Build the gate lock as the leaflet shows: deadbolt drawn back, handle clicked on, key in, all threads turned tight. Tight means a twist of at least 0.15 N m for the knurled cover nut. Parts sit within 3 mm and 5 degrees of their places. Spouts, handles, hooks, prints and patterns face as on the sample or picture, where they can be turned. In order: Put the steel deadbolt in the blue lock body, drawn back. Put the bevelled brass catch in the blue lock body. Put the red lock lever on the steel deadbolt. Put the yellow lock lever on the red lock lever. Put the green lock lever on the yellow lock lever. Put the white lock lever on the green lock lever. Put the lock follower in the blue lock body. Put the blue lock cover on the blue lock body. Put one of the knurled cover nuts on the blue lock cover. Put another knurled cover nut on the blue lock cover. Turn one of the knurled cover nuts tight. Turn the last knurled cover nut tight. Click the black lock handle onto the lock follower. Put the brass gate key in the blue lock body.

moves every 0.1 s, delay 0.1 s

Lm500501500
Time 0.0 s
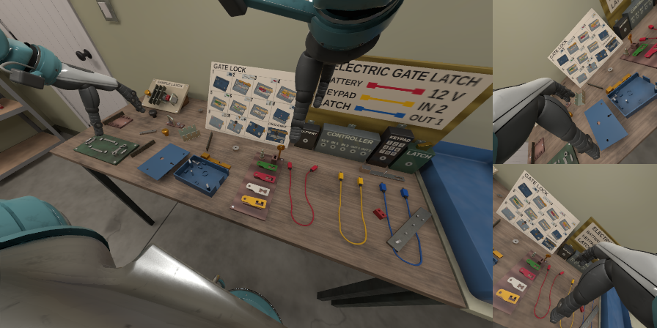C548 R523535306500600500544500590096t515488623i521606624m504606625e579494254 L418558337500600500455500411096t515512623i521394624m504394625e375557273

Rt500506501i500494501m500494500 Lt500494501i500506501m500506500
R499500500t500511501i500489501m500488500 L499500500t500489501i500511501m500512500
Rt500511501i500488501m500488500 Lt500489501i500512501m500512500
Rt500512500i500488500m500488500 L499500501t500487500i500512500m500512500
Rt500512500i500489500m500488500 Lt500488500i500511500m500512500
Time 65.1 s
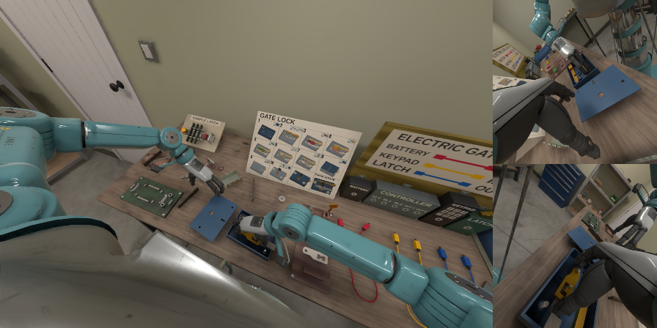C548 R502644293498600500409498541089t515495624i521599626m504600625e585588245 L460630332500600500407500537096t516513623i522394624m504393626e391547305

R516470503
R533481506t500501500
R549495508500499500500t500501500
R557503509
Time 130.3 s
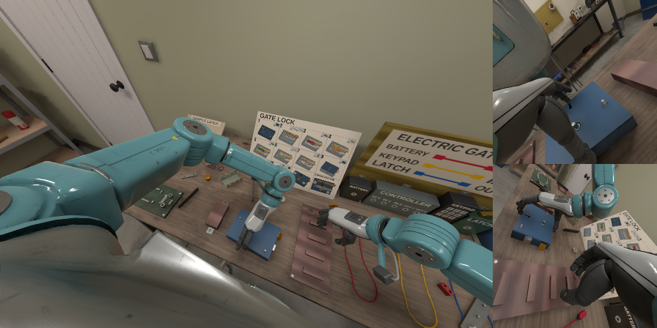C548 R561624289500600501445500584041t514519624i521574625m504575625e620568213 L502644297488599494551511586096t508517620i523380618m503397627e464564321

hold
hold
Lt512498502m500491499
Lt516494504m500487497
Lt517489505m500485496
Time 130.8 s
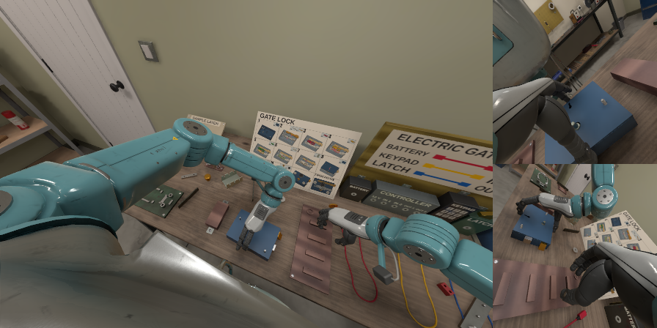C548 R561624289500600501445500584041t514519624i521574625m504575625e620568213 L503644297488599494551511586096t512517620i523380618m503393627e464565321

L499501500t516486504m500490497
L499501499t509489503m500499500
L499501499500500501500t505495502m500504502
Lt499501500m500505502
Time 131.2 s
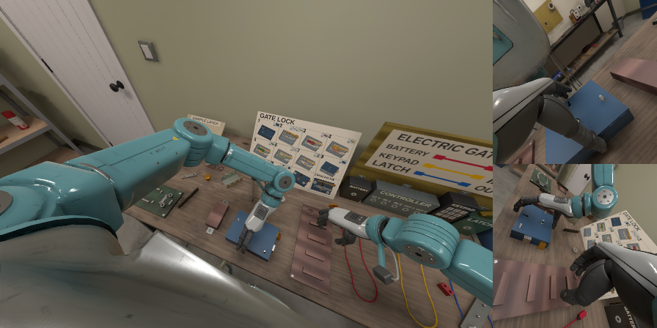C548 R561624289500600501445500584041t514519624i521574625m504575625e620568213 L503644297488599495551510585096t528510623i523380618m503382624e464565321

Lt498507498
Lt498509497
Lt500507497
Lt502507497
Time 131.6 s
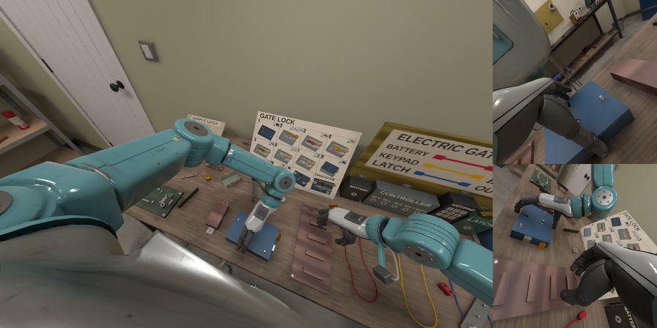C548 R561624289500600501445500584041t514519624i521574625m504575625e621568213 L502644297488599495551511585096t527518621i523380618m503386626e464565321

L500500500t503503499m501500499
Lt502501500m501499499
L500497500
L500490500t501499500
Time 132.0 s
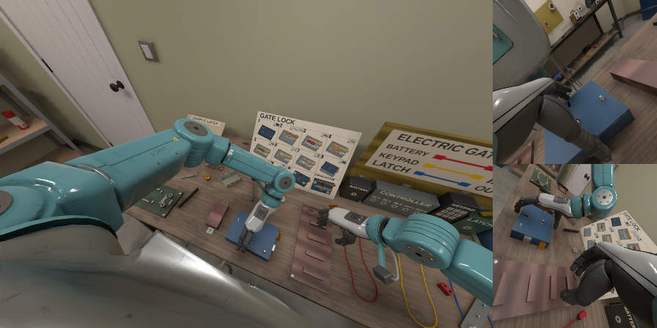C548 R561624289500600501445500584041t514519624i521574625m504575625e620568213 L502644297488599495551511586096t529521619i523380618m504386625e464565321

L500481500m500499499
L500473500
L500472500
L500477500e496485506
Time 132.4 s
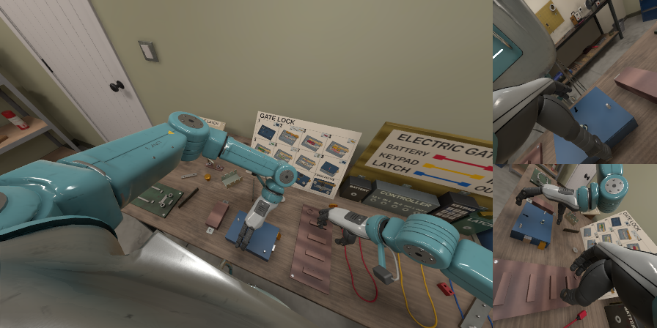C548 R561624289500600501445500584041t514519624i521574625m504575625e621568213 L502636297488599495551511586096t530520620i523380618m504385624e462561323

L500486499t500499501
L500494500
L500498500t500500501
Lt500501500
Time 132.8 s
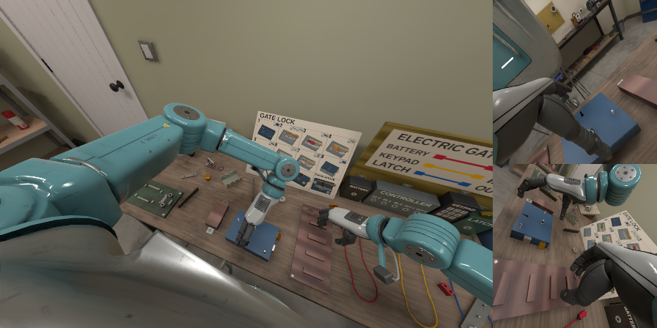C548 R561624289500600501445500584041t514519624i521574625m504575625e620568213 L502630297488599495551511586096t530519620i523380618m504385624e461557325

L500500500
hold
B498506496
B494518489
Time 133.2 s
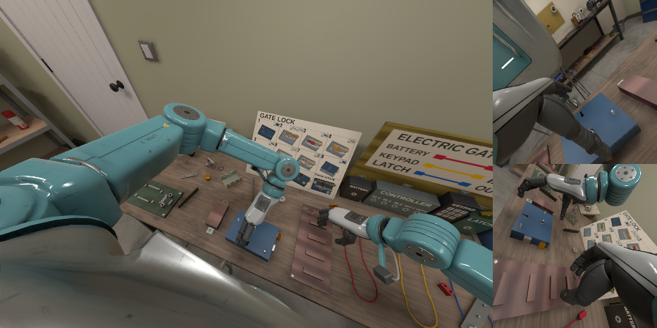C548 R561624289500600501445500584041t514519624i521574625m504575625e621568213 L502630297488599495551511586096t530520620i523380618m504385624e461557325

B490531480
B487542473
B484550468
B482556464
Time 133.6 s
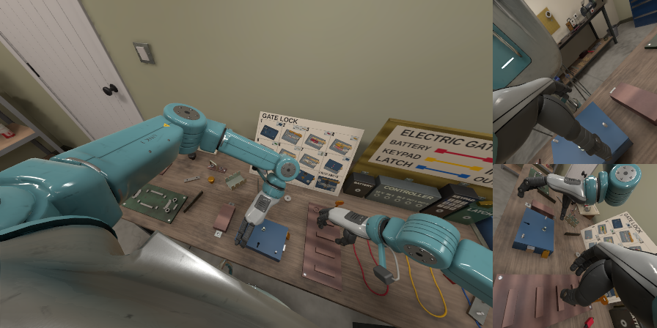C548 R561624289500600501445500584041t514519624i521574625m504575625e623568215 L502630297488599495551511586096t530520620i523380618m504385624e463557324

B482559462
B482559461
B483557463
B484552466
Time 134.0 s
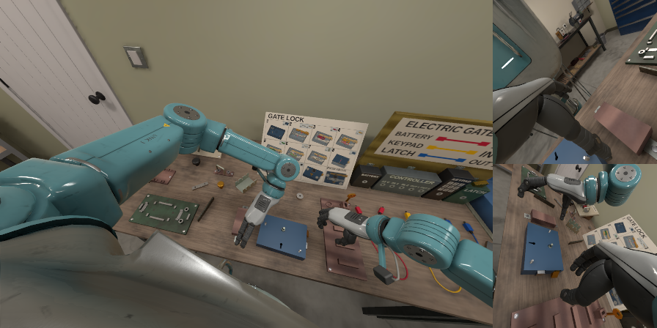C548 R561623289501600501445500584041t514519624i521574625m504575625e624568215 L503630297488599495551511586096t530520620i523380618m504385624e463557324

B486543472
B489533478
B493521486
B497509494
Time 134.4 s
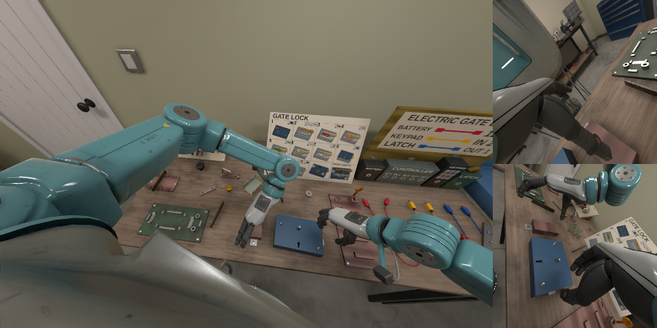C548 R561623289501600501446500584041t514519624i521574625m504575625e621568213 L503630297488599495551511586096t530520620i523380618m504385624e462557325

hold
hold
hold
hold
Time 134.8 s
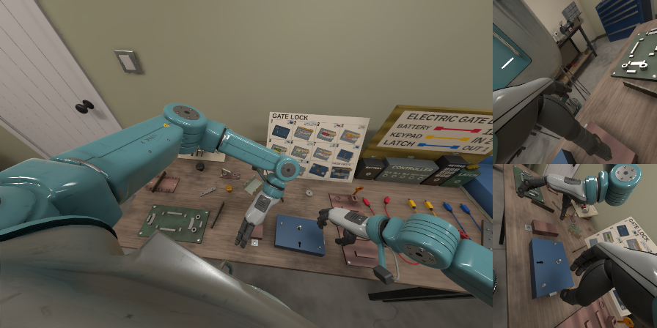C548 R561624289500600501445500584041t514519624i521574625m504575625e620568213 L502630297488599495551511586096t530520620i523380618m504385624e461557325

hold
hold
hold
Le498505499
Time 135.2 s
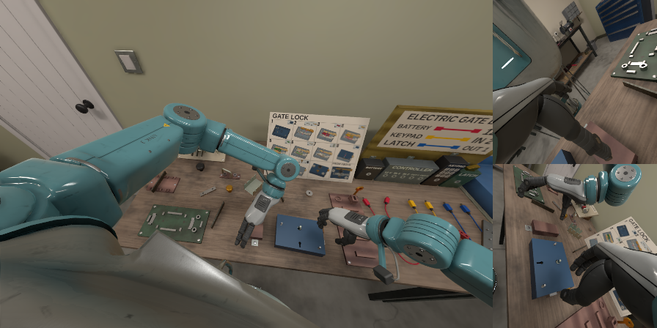C548 R561624289500600501445500584041t514519624i521574625m504575625e620568213 L502630297488599495551511586096t530520620i523380618m504385624e461557325

Le494514497
Le491522495
Le491525493
Le492526491
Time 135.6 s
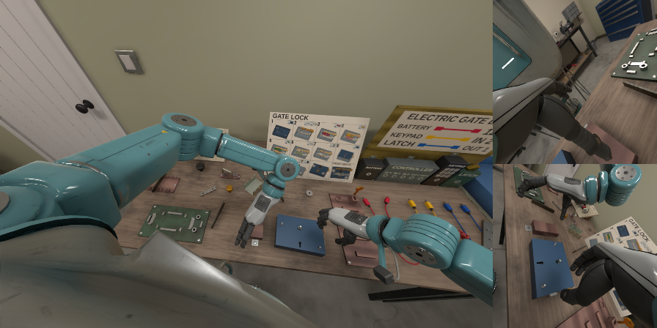C548 R561624289500600501445500584041t514519624i521574625m504575625e621568213 L502630297488599495551511586096t530520620i523380618m504385624e459562324

Le493526489
Le495522490
hold
hold
